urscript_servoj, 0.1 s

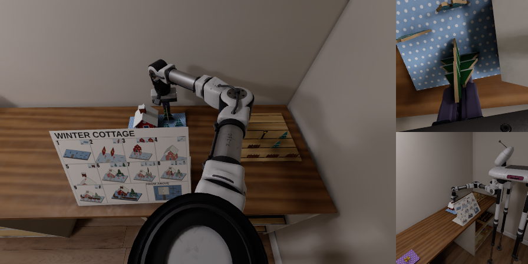R joints 23 86 -96 74 -92 83 -135, 836 152 67, 0 0 -100, -11 99 0, 2. Torso joints 681. Base. Head 0 53. Camera 245 0 664, 61 0 -80, 0 -100 0
servoj([0.3952, 1.5075, -1.6764, 1.2899, -1.6064, 1.4494, -2.3490])
rq_move(250)
set_torso([0.681])
set_base([0.000, 0.000, 0.0000])
set_head([-0.0014, 0.9201])

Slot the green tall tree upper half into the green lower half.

servoj([0.3950, 1.4972, -1.6861, 1.2896, -1.6171, 1.4337, -2.3470])
rq_move(255)
set_base([0.000, 0.000, 0.0001])
